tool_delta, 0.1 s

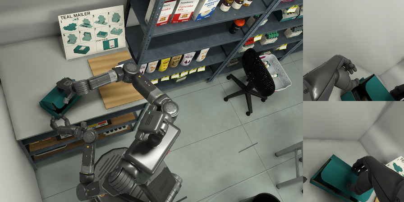R -152 1602 765, -5 100 3, -83 -6 56, 39, tips 15 19 124, 21 73 125, 4 74 125, -12 72 121, -27 72 109. L -174 1627 621, -54 21 82, 84 0 55, 22, tips 15 -28 124, 21 -65 126, 4 -65 125, -13 -66 121, -28 -67 109. Base. Camera 2620, 20 88 42, 98 -22 0

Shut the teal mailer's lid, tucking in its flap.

R500501502500500500485t500507499i500499500m500499500r500500500l500500500 L501493500494495515523t500514500i500486500m500486500r500488500l500486500 B500500500
